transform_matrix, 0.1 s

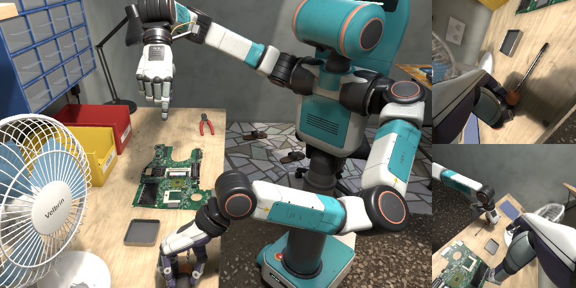R 580 -141 1167, 0 0 -100, 64 77 0, 62, tips 15 -8 122, 16 102 119, 6 36 87, -9 32 79, -18 32 70. L 720 76 900, 29 26 -92, -59 80 4, 24, tips 14 -22 123, 21 -60 122, 4 -61 123, -13 -57 120, -28 -57 108. Camera 917 402 1455, -57 -63 -53, -74 67 0
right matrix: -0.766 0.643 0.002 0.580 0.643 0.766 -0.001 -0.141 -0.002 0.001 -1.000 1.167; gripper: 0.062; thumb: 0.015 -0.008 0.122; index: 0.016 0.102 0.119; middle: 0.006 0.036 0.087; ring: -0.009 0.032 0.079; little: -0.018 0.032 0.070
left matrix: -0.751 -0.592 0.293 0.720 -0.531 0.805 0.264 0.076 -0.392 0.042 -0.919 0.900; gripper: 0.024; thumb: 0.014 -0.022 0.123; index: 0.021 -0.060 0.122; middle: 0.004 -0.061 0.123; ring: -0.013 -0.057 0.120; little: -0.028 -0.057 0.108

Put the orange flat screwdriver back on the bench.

right gripper: 0.049; thumb: 0.015 0.002 0.122; index: 0.016 0.093 0.122; middle: 0.006 0.037 0.086; ring: -0.009 0.031 0.078; little: -0.018 0.032 0.071
left matrix: -0.751 -0.592 0.292 0.720 -0.531 0.805 0.264 0.076 -0.391 0.043 -0.919 0.899; gripper: 0.025; thumb: 0.014 -0.022 0.122; index: 0.021 -0.061 0.122; middle: 0.004 -0.062 0.123; ring: -0.013 -0.059 0.120; little: -0.028 -0.058 0.108
